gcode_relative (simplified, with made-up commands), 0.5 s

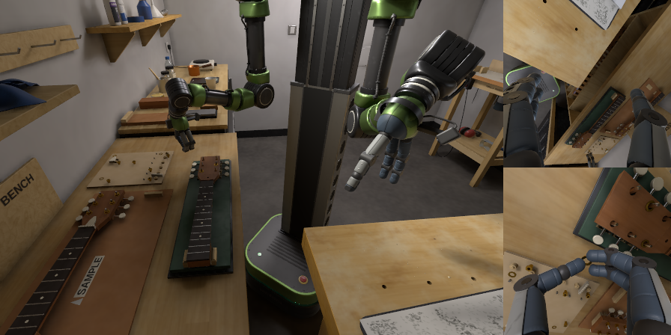R 354 -340 84, 1 13 -99, 27 95 13, 2, tips 0 -11 129, 12 8 130, -12 9 131. L 441 323 273, 27 -9 -96, 91 -31 29, 126, tips 0 75 145, 12 -74 147, -12 -74 147. Base. Camera 880 360 557, -67 -49 -56, -58 81 -2

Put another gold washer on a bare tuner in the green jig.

T1 G91 G1 X-45.4 Y76.9 Z-8.5 A1.4 B-1.6 C5.7 S0.0
T2 G91 G1 X0.1 Y0.4 Z-0.1
